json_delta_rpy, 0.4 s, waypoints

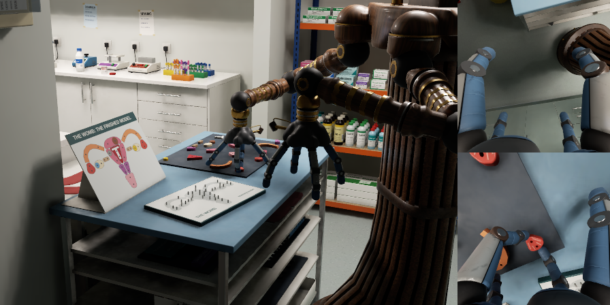R 512 -346 26, 0 0 -100, 35 94 0, 35, tips 0 -26 179, 134 0 167, 0 28 178, -135 0 166. L 479 431 234, 0 0 -100, -2 -100 0, 195, tips 0 110 179, 110 0 179, 0 -110 179, -110 0 179. Base. Camera 964 1904 774, -17 -94 -29, -98 17 1

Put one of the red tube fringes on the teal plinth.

{"right": {"position": {"x": 8.3, "y": 10.6, "z": 34.6}, "rotation": {"roll": -0.2, "pitch": 0.1, "yaw": -0.9}, "grip": 0.10, "thumb": {"thumb_x": 0.0, "thumb_y": 4.0, "thumb_z": -2.0}, "index": {"index_x": -8.1, "index_y": 0.0, "index_z": 4.9}, "middle": {"middle_x": 0.0, "middle_y": -6.0, "middle_z": -2.0}, "ring": {"ring_x": 4.6, "ring_y": 0.0, "ring_z": 3.5}}, "left": {"position": {"x": 0.1, "y": -0.5, "z": 0.1}, "rotation": {"roll": 0.0, "pitch": 0.1, "yaw": 0.9}}, "base": {"forward": 0.5, "left": 0.0, "turn_left": 0.0}}
